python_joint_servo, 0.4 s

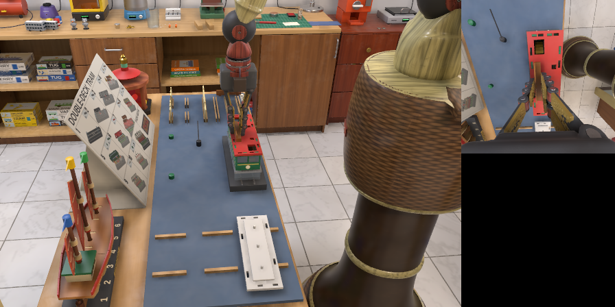R joints -9 16 46 96 -1 22 -95, 505 74 136, 0 -1 -100, -96 -26 0, 13. Torso joints 418. Base. Camera 362 1057 711, 13 -82 -56, -99 -17 1
arm.servo_j([-0.157, 0.283, 0.798, 1.669, -0.015, 0.388, -1.667])
arm.gripper.move(0.013)
torso.move(0.418)
base.move(0.000, 0.000, 0.000)

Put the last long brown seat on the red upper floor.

arm.servo_j([-0.158, 0.284, 0.798, 1.668, -0.014, 0.389, -1.667])
arm.gripper.move(0.024)
